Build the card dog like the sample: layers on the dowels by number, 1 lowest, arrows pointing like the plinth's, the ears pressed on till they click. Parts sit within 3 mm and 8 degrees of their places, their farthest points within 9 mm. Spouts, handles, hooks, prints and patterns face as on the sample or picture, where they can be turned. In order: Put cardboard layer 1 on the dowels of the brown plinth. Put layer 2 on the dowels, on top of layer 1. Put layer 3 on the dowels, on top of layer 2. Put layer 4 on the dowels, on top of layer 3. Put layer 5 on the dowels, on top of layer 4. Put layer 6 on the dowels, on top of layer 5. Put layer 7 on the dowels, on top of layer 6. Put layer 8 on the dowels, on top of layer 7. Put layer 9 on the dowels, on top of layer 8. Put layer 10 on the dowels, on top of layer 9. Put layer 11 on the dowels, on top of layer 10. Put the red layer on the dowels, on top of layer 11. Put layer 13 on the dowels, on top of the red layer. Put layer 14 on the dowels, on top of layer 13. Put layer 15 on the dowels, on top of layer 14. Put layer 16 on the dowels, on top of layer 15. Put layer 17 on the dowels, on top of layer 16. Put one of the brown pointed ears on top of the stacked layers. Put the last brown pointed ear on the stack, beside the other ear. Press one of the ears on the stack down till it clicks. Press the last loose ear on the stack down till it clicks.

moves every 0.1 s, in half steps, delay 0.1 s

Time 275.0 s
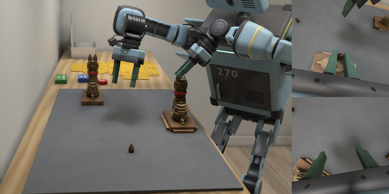C518 R482599578486597479417500556070e480548666 L531589578434574492488500599015e631562542

R504502480498498501500 L500482500
R506508458495494503500 L505472497500500500540
R510522424488482507500 L522468490499504498540
R514534391482472511468 L541472475500510494540
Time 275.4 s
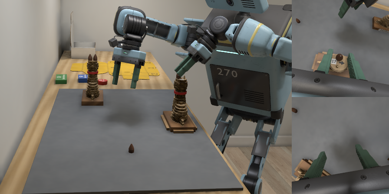C518 R483600574485596477416500554070e481549662 L531586578434575492488500599042e631560542

R519542374476466511500e524532428 L562488446501516490540
R521546366472464510500e528538427 L576504421502520486539
R522546365469466512500e532546428 L575512412502518488500
R526544366468468509500e538556428 L565512415500514492500
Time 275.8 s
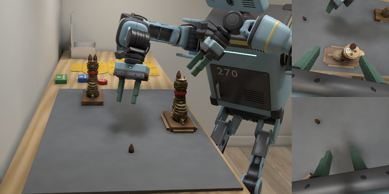C518 R486608548486590459406500533038e486555647 L544583567439580499499500600100e645560538

R527542376467470507500e539562434 L549508435500508494500
R524540392469474505500e540562443 L531502459
R514538427478484504500e533548460 L515500484
R503532461489492501500e523532473
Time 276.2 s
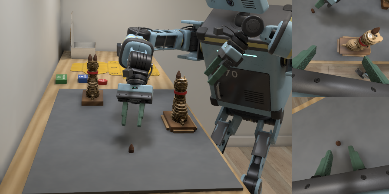C518 R492618522493578438401500511038e495568633 L555584553443582504506499600110e657564536

R500522485496498501500 L500502500
hold
hold
hold
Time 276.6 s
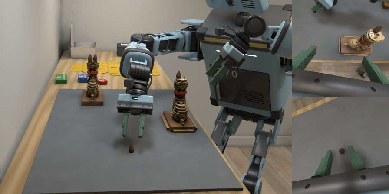C518 R492622517494575434400499508038e498572630 L555584552443582504506499600110e658564536

R498516493
R498530487
R500538485
R498534487
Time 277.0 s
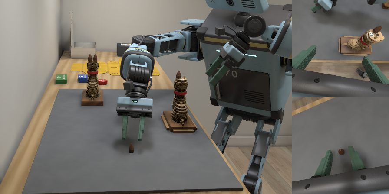C518 R492626515494575434400499508038e499574628 L555584552443582504506500600110e658564536

R501528490
R500518492
R501510496
R498504499
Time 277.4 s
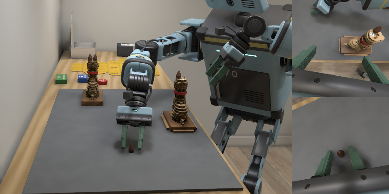C518 R492632513494575434400499508038e503578625 L555584552443582504505500600110e658564536

hold
R500500500500500500470
hold
hold
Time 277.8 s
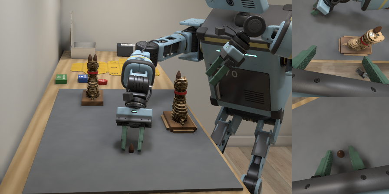C518 R492632513494575434400499508031e503579625 L555584552443582504506500600110e658564536

hold
hold
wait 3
R501484502500496500500
R508466509500492500500
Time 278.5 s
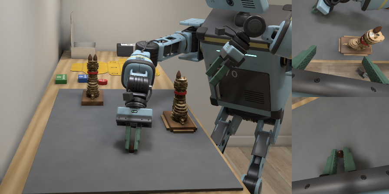C518 R492632513494575434400499508016e503579625 L555584552443582504506499600110e658564536

R526446525500474500500
R547436544500454500500
R561428560500440500500
R572426572501432498500
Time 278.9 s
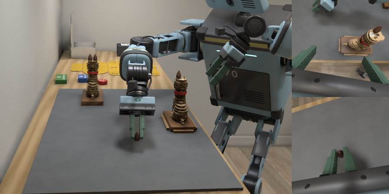C518 R498622518506575434401499489016e496574631 L555584552443582504506499600110e658564536

R577426577501430498500
R578426582501428498500
R577428586501428498500
R575430591501428498500
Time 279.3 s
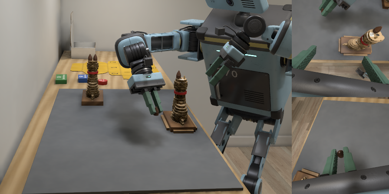C518 R514606534538575445418499442016e488571641 L555584552443582504506499600110e658564536

R571432597501428498500e492480514
R566436601501428498500e494480513
R560442608501426498500e496482507
R550448611500428500500
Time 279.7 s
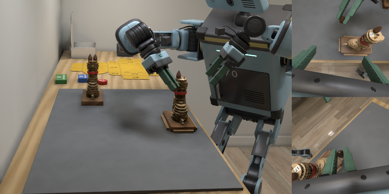C518 R529591555561574472458500409016e486568644 L555584552443582504506499600110e658563536

R538460601502438501500
R527472585502450501500
R516496557502466501500
R509512532500480500500
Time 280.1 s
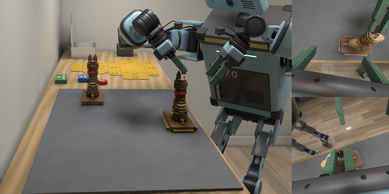C518 R537583576567575501502500400016e485565646 L555584552443582504506500600110e658564536

R504512514
hold
hold
hold
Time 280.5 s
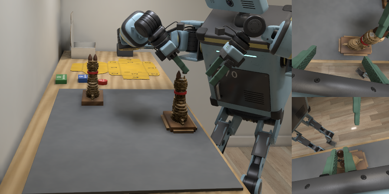C518 R538584580566575507511500401016e484567647 L555584552443582504506499600110e658564536

hold
hold
R501500498
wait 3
R498510499
R498518499
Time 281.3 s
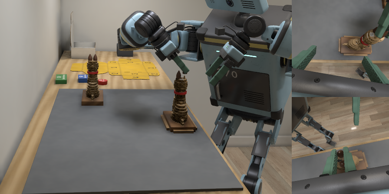C518 R539584580566575507511500401016e484567647 L555584552443582504506500600110e658564536

R500522500
R500518500
R500512500
hold
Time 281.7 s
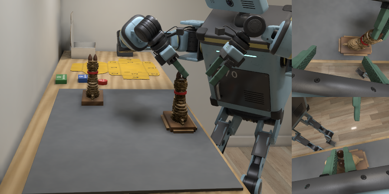C518 R538588580566574507511500401016e484569647 L555584552443582504506500600110e658564536

hold
R500500500502500501510
R500496500501500502500
R500480500500500508500
R501464502496498520500
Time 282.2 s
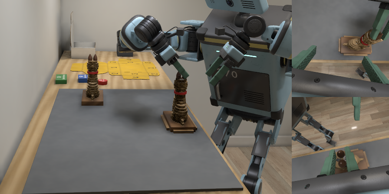C518 R538588580566575508511501401026e484569647 L555584552443582504505499600110e658564536

R507464504494498540500
R508478507495500559500e523416486
R497492503492500581500e532408483
R483500501489500591474e543412475
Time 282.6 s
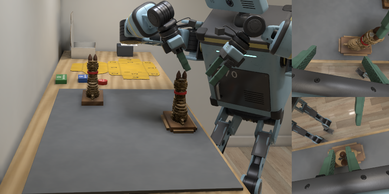C518 R539582581543590505511501401026e487556645 L555584552443582504506499600110e658564536

R486500498492500562500
hold
hold
R498502499
